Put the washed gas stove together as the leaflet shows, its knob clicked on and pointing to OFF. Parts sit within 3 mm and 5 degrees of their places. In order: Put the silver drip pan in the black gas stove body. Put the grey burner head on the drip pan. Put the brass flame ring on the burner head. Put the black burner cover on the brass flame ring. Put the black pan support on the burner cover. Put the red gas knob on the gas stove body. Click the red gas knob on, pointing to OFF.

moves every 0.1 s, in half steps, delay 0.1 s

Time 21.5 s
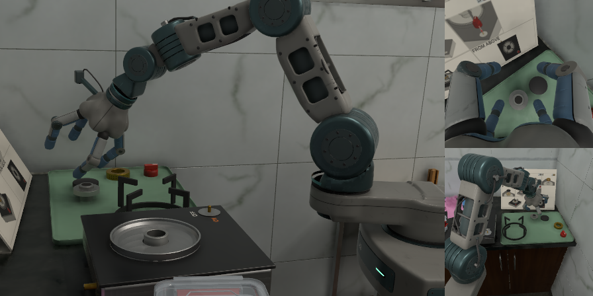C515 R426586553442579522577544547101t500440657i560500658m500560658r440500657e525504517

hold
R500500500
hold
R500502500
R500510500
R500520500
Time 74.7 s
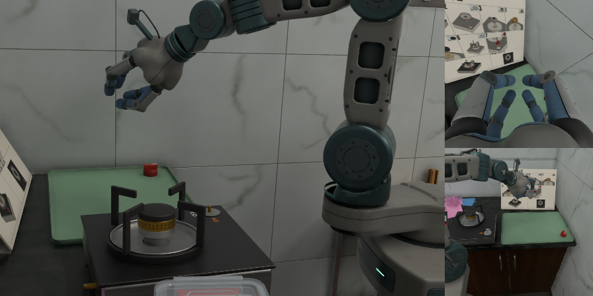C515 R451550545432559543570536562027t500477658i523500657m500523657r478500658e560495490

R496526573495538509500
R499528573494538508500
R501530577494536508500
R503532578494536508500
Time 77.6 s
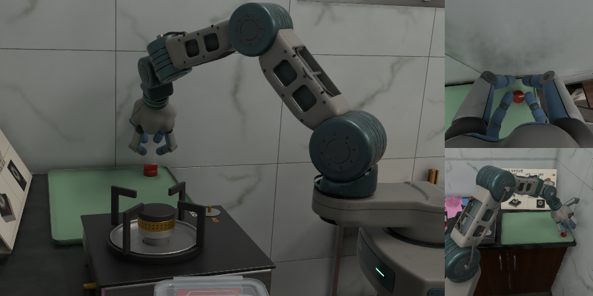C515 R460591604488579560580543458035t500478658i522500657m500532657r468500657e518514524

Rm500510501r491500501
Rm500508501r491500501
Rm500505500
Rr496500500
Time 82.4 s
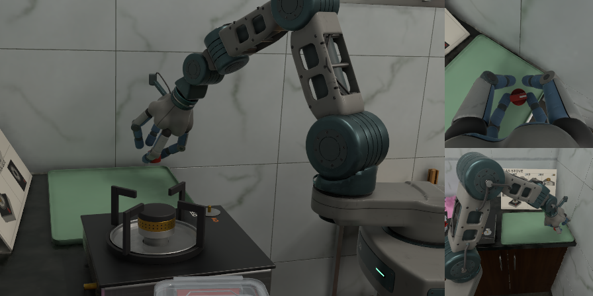C515 R461590588449579535586543528037t500478658i522500657m500534659r464500658e538501523

R504520475497462500500
R503526477498464499500
R502534481500468500500
R501538486499474502500
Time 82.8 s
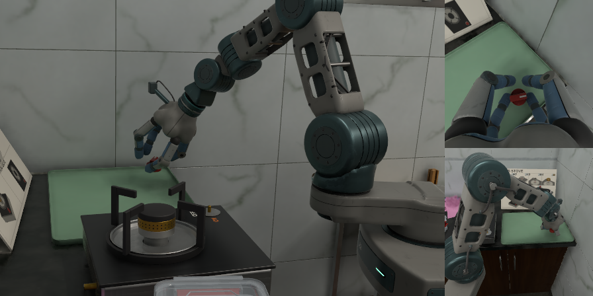C515 R461596583442579521576543549037t500478658i522500657m500534659r464500658e540502529

R503536490497482500500
R502530494498490499500
R501520496500496500500
R498510499
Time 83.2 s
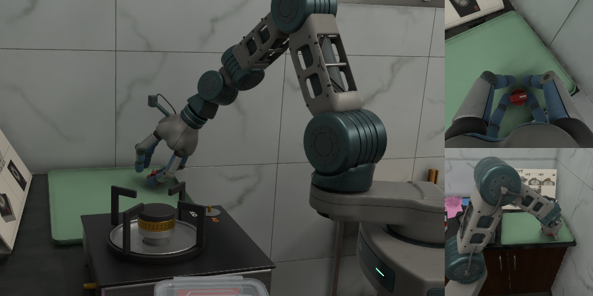C515 R461602581441579515571543555037t500478658i522500657m500534659r464500658e538504534

hold
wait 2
Rt500489499i506500499m500498498r506500498
Rm500500498r509500497
Rt500488500i506500499m500500498r511500497
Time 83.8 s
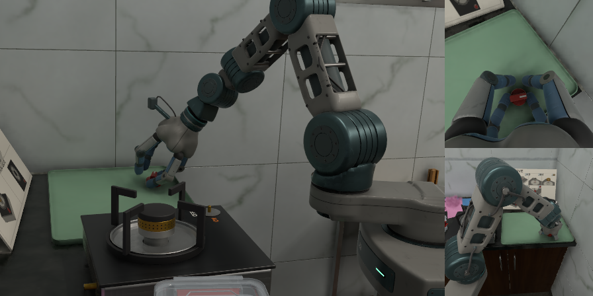C515 R461603581440579515571544555043t500473657i524500657m500535659r464500658e538504534

Rt500491501i508500501m500497498r513500496
Ri509500501m500492497r512500496
Rt500496500i509500501m500487496
hold
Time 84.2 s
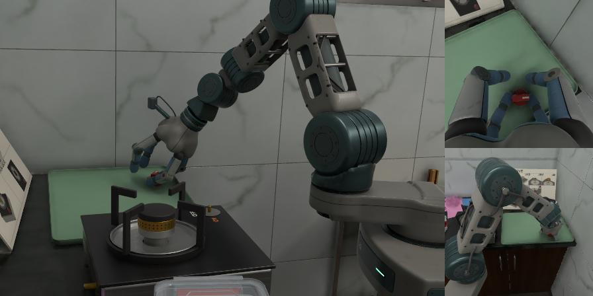C515 R461602581440579515571544555057t500462658i533500657m500538658r469500657e538504534

hold
hold
hold
Ri501500500m500497500r499500500
R500498500i499500500m500501500r501500500
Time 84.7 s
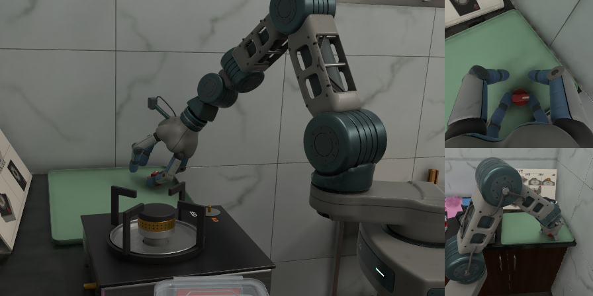C515 R461603581440579515571544555058t500461657i537500657m500538658r469500657e538504534

Rt500498500i502500500m500502500r498500500
R497496500t500495500i504500500m500504500r497500500
Rt500489500i511500500m500510499r485500500
R497496500t500493500m500510499r482500499
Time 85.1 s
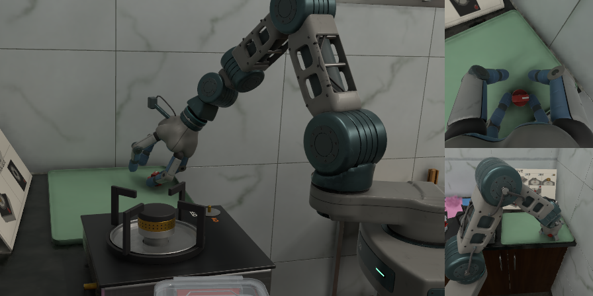C515 R461602581440579515571543555065t500458657i540500658m500541658r465500657e538504534

Rt500496500m500507499r487500500
Rr495500500
R500500500
hold
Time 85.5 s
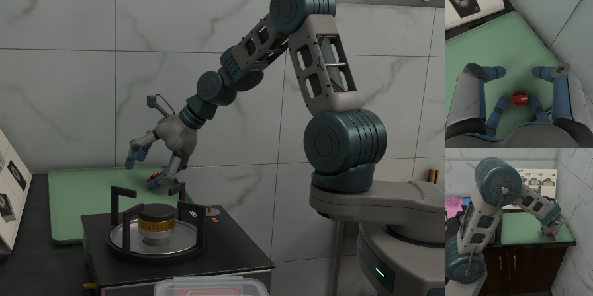C515 R461601581440579515571543555078t500452657i548500658m500549657r452500657e538504534

hold
R500494500t500502500i496500500m500497500r503500500
R500486500t500510498i484500497m500485497r515500497
R502474501500506503500t500519495i471500491m500472492r529500492
R502462501502512507500t500524492i464500486m500464487r536500486
R503454500504518508500t500494502i509500502m500508503r492500502
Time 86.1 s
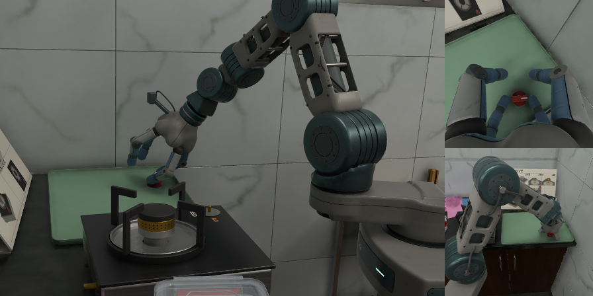C515 R461598581440578517572544553047t500465654i530500653m500532653r469500654e540502530

R503452500504526511500m500517505r481500505
R503458502504532511500m500520505r478500505
R505466504504534508500m500509502r490500502
R504482501504532505500m500501500r499500500
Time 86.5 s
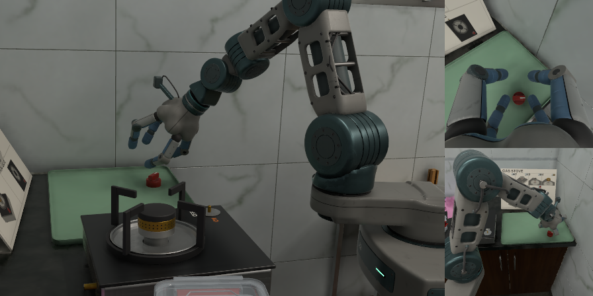C515 R461588582439573531578549539071t500456657i542500657m500546658r454500658e543499520

R503496502503530502500
R502510501501522498500
R500518500500514497500
R502518501r501500500
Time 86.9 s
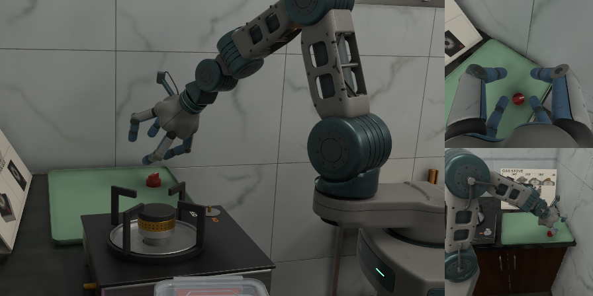C515 R462588583445572543583549525071t500456657i544500657m500545658r455500657e541499515

R500514500
hold
hold
hold
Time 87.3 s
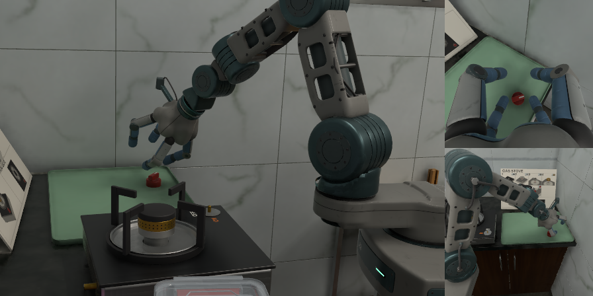C515 R462590583446572544584549523070t500456657i544500657m500545657r455500657e540500516

R500496500
R500490500500502500500
R500480500502504501500
R500472500502506504500
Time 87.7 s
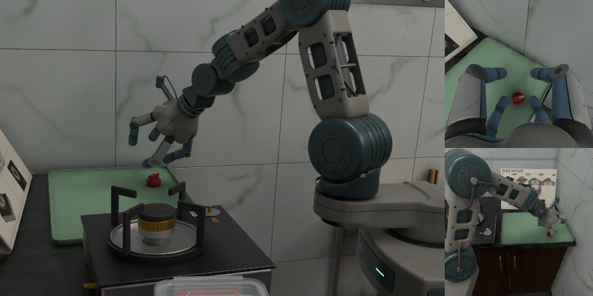C515 R462588583446572545584549522070t500456657i544500657m500545657r455500657e541499515

R500472500502512504500
R500482500502516501500
R498500499501518498500
R499516502500516497500
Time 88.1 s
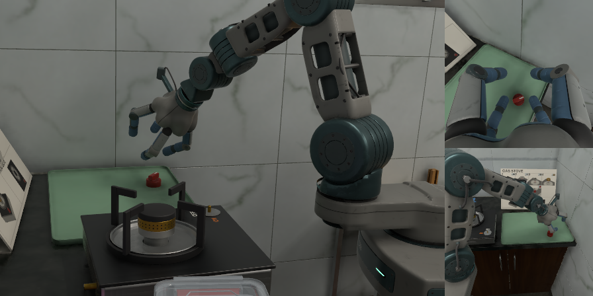C515 R462584583450570551585550514070t500456657i544500657m500545657r455500657e541499511

R497526500497512498500
R500526500
R500520500
R500512500500502500500
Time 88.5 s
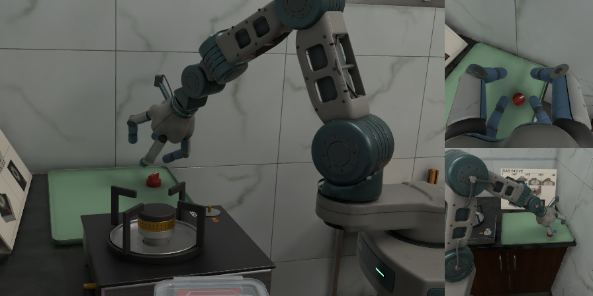C515 R462590583454572552586550509070t500456657i544500657m500545657r455500657e538501512

hold
hold
hold
R500508500
R500520500
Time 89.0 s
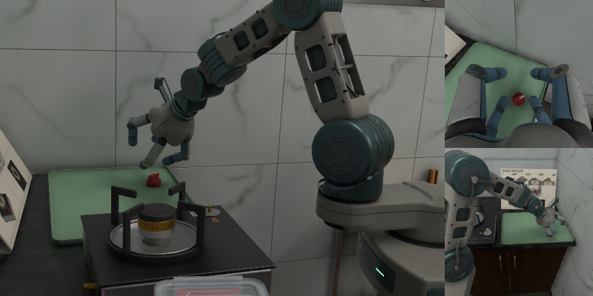C515 R462590583454572553587550508070t500456657i544500657m500545657r455500657e537501512

R500534500
R501542498
R501540498
R500530500
